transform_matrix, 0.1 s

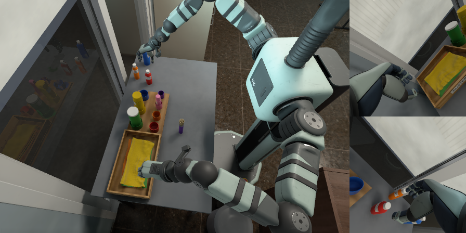R 592 -361 183, 0 0 -100, 96 -28 0, 58, tips 13 4 105, 17 74 105, 3 75 105, -10 75 102. L 563 276 257, 13 -5 -99, -96 25 -14, 24, tips 12 -21 104, 17 -58 105, 3 -58 105, -10 -58 102. Base. Camera 500 461 971, -5 -50 -87, -100 7 1
right matrix: 0.284 0.959 0.004 0.592 0.959 -0.284 -0.003 -0.361 -0.002 0.005 -1.000 0.183; gripper: 0.058; thumb: 0.013 0.004 0.105; index: 0.017 0.074 0.105; middle: 0.003 0.075 0.105; ring: -0.010 0.075 0.102
left matrix: -0.258 -0.957 0.132 0.563 -0.966 0.254 -0.049 0.276 0.013 -0.141 -0.990 0.257; gripper: 0.024; thumb: 0.012 -0.021 0.104; index: 0.017 -0.058 0.105; middle: 0.003 -0.058 0.105; ring: -0.010 -0.058 0.102
base: 0.000 0.000 0.000

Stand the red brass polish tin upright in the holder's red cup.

right matrix: 0.282 0.959 0.006 0.593 0.959 -0.282 -0.003 -0.361 -0.002 0.006 -1.000 0.155; gripper: 0.059; index: 0.017 0.075 0.105; ring: -0.010 0.075 0.103
left matrix: -0.258 -0.957 0.133 0.563 -0.966 0.254 -0.048 0.276 0.012 -0.140 -0.990 0.257; gripper: 0.025; thumb: 0.013 -0.020 0.105; middle: 0.003 -0.059 0.106; ring: -0.010 -0.057 0.102
